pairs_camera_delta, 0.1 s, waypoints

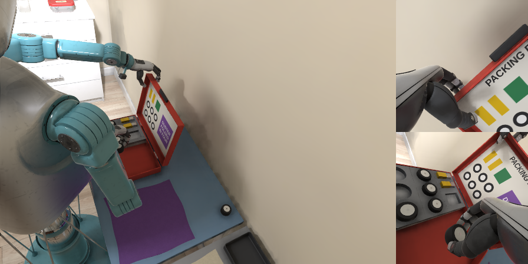R -342 58 1085, -14 74 65, 54 -50 68, 35, tips 15 21 124, 21 71 126, 4 71 125. L -218 -231 1170, 12 57 82, -88 44 -18, 50, tips 15 -14 124, 21 -79 125, 4 -80 125. Base. Camera 986, 16 -68 -72

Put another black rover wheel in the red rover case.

R: position x=-63 y=-40 z=+38 rotation rx=+4.0 ry=-7.9 rz=-7.2 grip=-15 thumb thumb_x=+0 thumb_y=+7 thumb_z=-1 index index_x=+0 index_y=-5 index_z=-1 middle middle_x=+0 middle_y=-1 middle_z=+0 | L: position x=+1 y=+0 z=+0 rotation rx=+0.0 ry=-0.5 rz=-0.3 grip=-1 thumb thumb_x=+0 thumb_y=-1 thumb_z=+0 index index_x=+0 index_y=+0 index_z=+0 middle middle_x=+0 middle_y=+0 middle_z=+0 | base forward=+0 left=+0 turn_left=+0.0
